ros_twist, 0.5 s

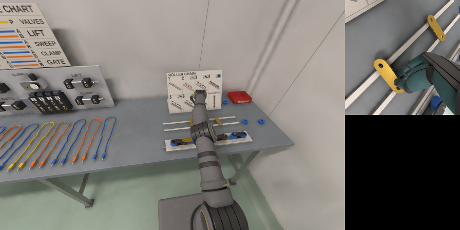R 602 -83 32, -10 55 -83, -4 -84 -55, 0, tips 13 34 103, 17 46 105, 4 46 105. Base. Head -8 43. Camera 22 147 669, 72 -10 -68, -14 -99 0

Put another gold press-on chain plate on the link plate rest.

twist: {linear: {x: 0.000, y: 0.000, z: 0.000}, angular: {x: 0.00, y: 0.00, z: 0.00}}
gripper: {position: 0.006}
thumb: {thumb_x: 0.000, thumb_y: -0.019, thumb_z: 0.005}
index: {index_x: 0.001, index_y: 0.016, index_z: 0.005}
middle: {middle_x: 0.000, middle_y: 0.012, middle_z: 0.003}
cmd_vel: {linear: {x: 0.000, y: 0.000}, angular: {z: 0.000}}
head: {pan: 0.00, tilt: 0.00}
